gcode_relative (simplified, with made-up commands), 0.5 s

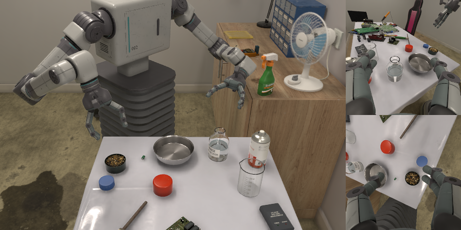R 414 -457 226, 35 11 -93, -43 -86 -26, 82, tips 0 -50 146, 12 49 146, -12 49 146. L 557 0 215, 21 -94 -25, -97 -23 4, 119, tips 0 69 146, 12 -67 147, -12 -67 147. Camera 1170 -931 817, -59 61 -53, 72 70 0

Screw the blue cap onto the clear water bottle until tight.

T1 G91 G1 X3.2 Y-36.0 Z-102.0 A-3.9 B16.0 C-7.2 S82.1
T2 G91 G1 X26.0 Y1.5 Z-109.6 A0.8 B-1.8 C-0.6 S119.4
